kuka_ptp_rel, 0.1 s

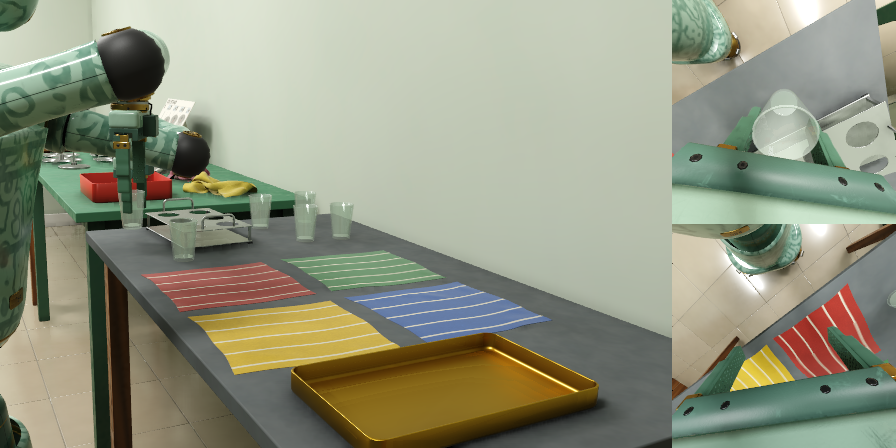R joints 121 2 -83 108 -107 111 -109, 343 62 218, 0 0 -100, 0 100 0, 110. L joints 90 3 86 128 53 128 -10, 248 528 91, 0 1 -100, 26 96 1, 61. Torso joints 217. Base. Camera 611 -1193 400, 7 98 -20, 100 -6 3

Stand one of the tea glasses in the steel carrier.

L: PTP_REL {A1 2.34, A2 0.14, A3 -1.92, A4 -0.82, A5 -2.82, A6 0.00, A7 0.37}
L: GRIP(58.1)
